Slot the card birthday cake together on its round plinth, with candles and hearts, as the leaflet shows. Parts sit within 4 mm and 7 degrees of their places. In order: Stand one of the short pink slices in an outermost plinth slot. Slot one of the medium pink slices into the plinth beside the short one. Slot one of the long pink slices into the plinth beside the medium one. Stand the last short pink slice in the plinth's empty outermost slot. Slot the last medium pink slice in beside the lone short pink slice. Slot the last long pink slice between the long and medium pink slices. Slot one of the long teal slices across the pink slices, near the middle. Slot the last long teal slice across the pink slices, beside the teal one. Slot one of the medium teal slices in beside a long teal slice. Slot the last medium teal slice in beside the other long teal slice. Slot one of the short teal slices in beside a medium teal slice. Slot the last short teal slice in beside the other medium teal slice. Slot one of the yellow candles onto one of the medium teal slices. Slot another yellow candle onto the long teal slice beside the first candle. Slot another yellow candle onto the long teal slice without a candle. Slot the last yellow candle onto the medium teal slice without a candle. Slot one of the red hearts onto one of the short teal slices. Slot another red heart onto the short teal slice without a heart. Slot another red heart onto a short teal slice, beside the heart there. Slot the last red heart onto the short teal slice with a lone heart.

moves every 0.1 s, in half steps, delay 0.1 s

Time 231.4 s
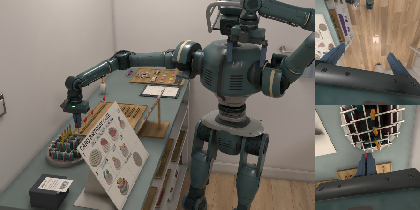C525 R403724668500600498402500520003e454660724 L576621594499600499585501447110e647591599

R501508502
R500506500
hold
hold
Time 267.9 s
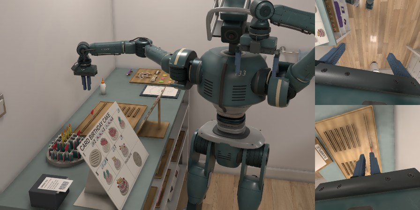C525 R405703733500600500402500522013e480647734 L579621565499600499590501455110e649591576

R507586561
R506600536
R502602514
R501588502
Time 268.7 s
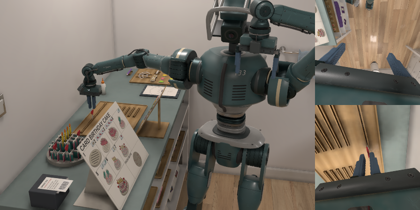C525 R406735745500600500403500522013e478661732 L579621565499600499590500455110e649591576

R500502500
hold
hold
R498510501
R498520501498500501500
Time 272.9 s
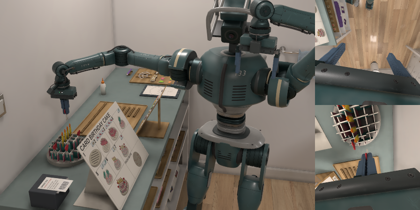C525 R389713671502600500402501521003e454650707 L579621565499600499590500455110e649591576

R500572500499498503500
R501552502
R501530502
R500516500
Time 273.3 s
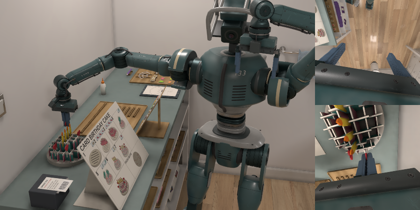C525 R389724671501600500402501520003e453650706 L579621565499600499590501455110e649591576

R500510500
R500508500
hold
hold
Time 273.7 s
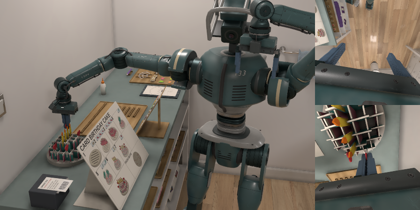C525 R389726671500600499402501520003e453651705 L579621565499600499590501455110e649591576

hold
R499510503
R499520503
R501522502
R500516500
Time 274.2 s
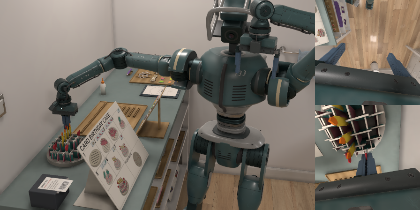C525 R389729672501600500402501520003e453651704 L579621565499600499590501455110e649591576

R500514500
R500516500
R500516500
R500516500
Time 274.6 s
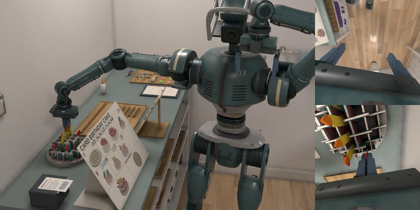C525 R389732672501600500402501520003e452652703 L579621565499600499590501455110e649591576

R500516500
R500514500
R500510500
hold
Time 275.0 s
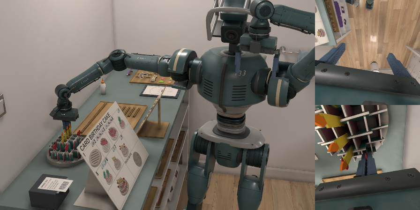C525 R389735672501600499402501520003e451652702 L579621565499600499590501455110e649591576

hold
hold
R498502501
hold
hold
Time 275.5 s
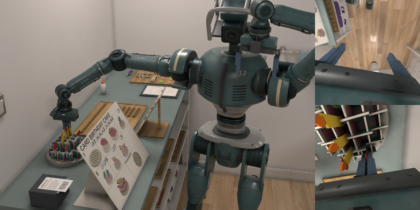C525 R389735672501600499402501520003e451652702 L579621565499600499590501455110e649591576

R500502500
R500500500
hold
hold
hold
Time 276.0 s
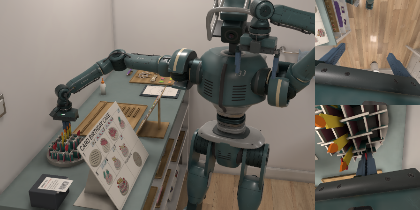C525 R389735672501600499402501520003e451652702 L579621565499600499590501455110e649591576

hold
R500500500500500500510
hold
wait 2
R500488500
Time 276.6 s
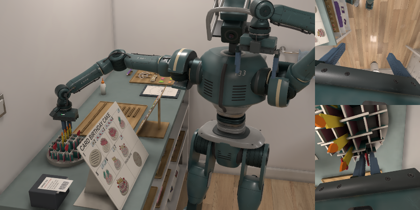C525 R389735672501600500402501520013e451652702 L579621565499600499590500455110e649591576

R500466500
R500438500
R500412500
R500398500
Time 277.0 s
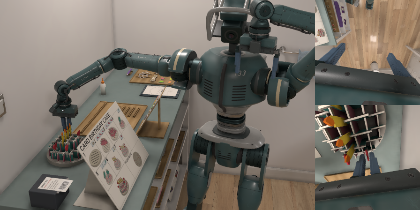C525 R388728671500600499402501520013e453651705 L579621565499600499590500455110e649591576

R499396498
R499408498
R500432500
R500456500
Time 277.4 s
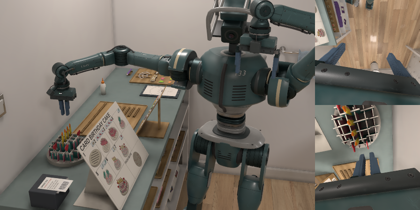C525 R388705672500600499402500520013e455648708 L579621565499600499590500455110e649591576

R500472500
R499484498
hold
hold
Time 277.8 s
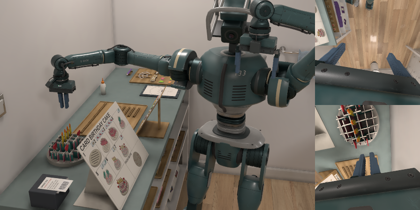C525 R388699671500600499402500520013e454648708 L579621565499600499590500455110e649591576

hold
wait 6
R500500500500502500500
hold
hold
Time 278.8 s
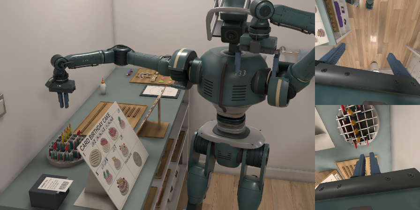C525 R388699671500600500402501520013e454648708 L579621565499600499590500455110e649591576

hold
hold
hold
hold
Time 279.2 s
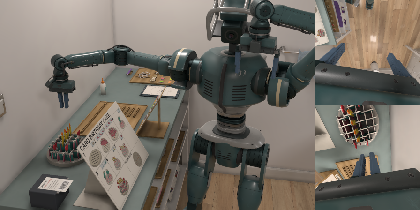C525 R388699671500600500402501520013e454648708 L579621565499600499590500455110e649591576

done
